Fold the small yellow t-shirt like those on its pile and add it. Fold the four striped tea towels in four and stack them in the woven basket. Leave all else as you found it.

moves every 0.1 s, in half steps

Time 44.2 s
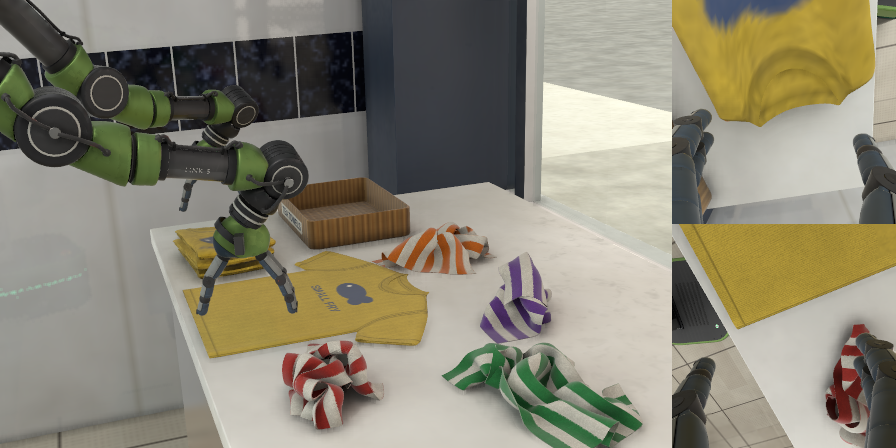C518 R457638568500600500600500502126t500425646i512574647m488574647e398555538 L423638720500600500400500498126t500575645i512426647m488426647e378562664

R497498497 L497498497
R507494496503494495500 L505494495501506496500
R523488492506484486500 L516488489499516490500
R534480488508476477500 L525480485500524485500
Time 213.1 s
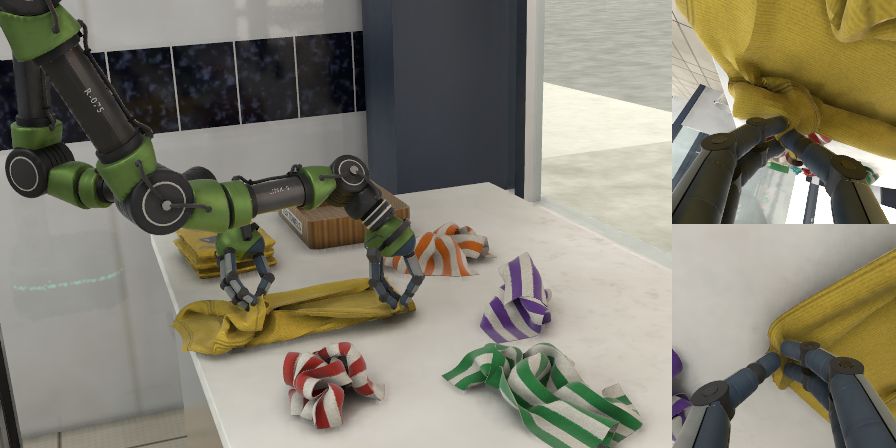C518 R520653602510599503407508535000t500488646i512505647m488506647e425589561 L457645589521569431586521547000t500505646i512494646m488495647e350596651

R486502537502496493500 L488514530505496505500
R486502537503496495500 L486516531505496505500
R486504537503494495500 L488518530506496507500
R487508535 L487522529506496507500
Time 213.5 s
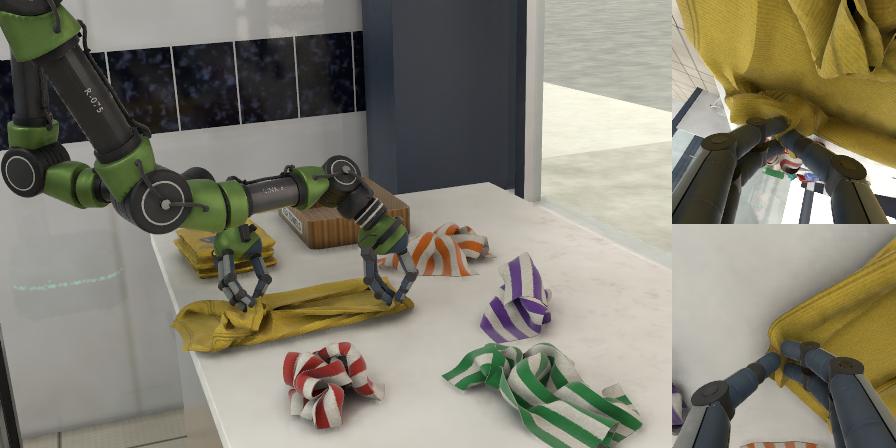C518 R518653608513599504406511533000t500488646i512505647m488506647e424589562 L455648593520572433584522549000t500505646i512494646m488495647e348596652

R488510532499496498500 L489524528506496507500
R490512530 L489526526505496505500
R489512528500498500500 L489526526505496505500
R491510521500498500500 L491520519
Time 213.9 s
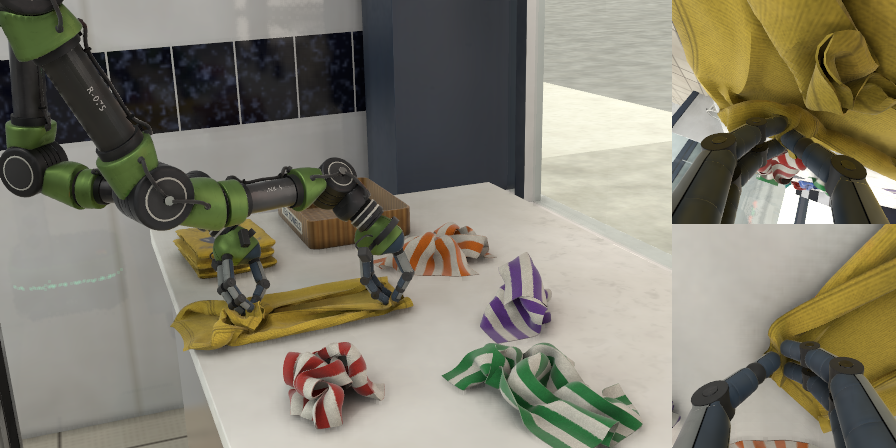C518 R517655612513599504406511532000t500488646i512505647m488506647e424589565 L454652598520574436583523552000t500505646i512494646m488495647e347596652

hold
hold
hold
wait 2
R502490491 L501488489498500499500
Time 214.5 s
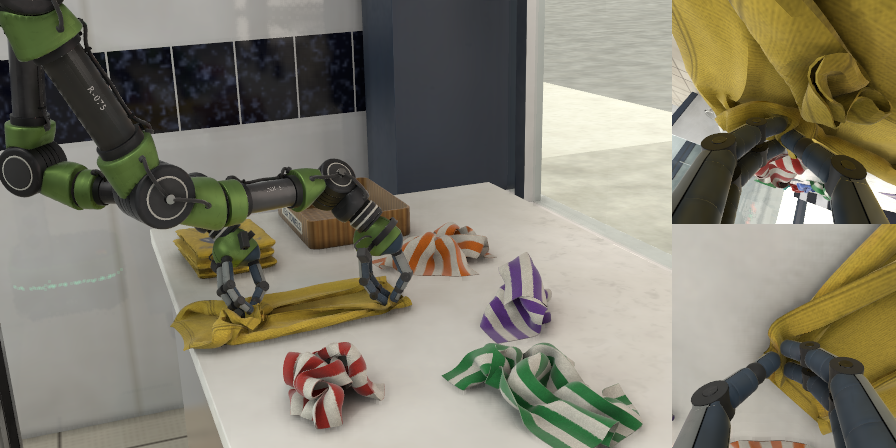C518 R517656613513599504406511531000t500488646i512505647m488506647e424588565 L453653599520575436582523552000t500505646i512494646m488495647e346596652

R503482482499502502500 L505476480497502497500
R506474476499502504500 L507466473495504495500
R506474471498502507500 L510464468494504493500
R507480467498502507500 L511468466494504493500
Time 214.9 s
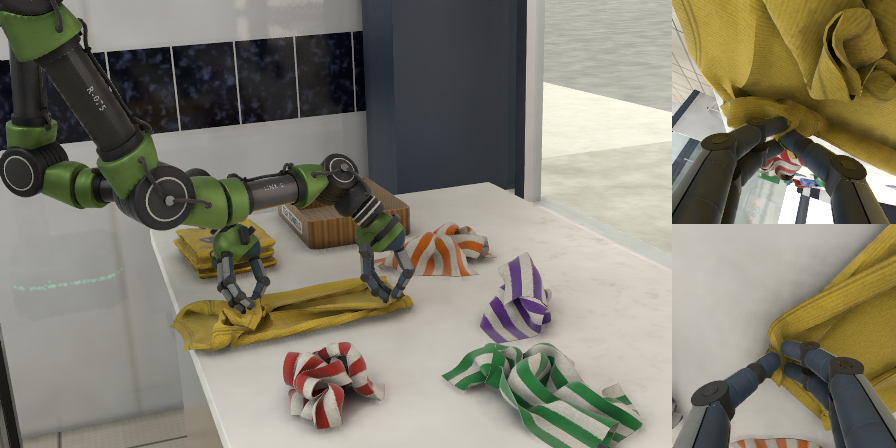C518 R517653611511599504406510532000t500488646i512505647m488506647e425589564 L454649596520573435583522551000t500505646i512494646m488495647e347596652

R509488464497504505500 L512472461494504493500
R508494462499504504500 L513478459494504493500
R509496460499504504500 L513480457494504493500
R509498460499504504500 L513480457494504493500
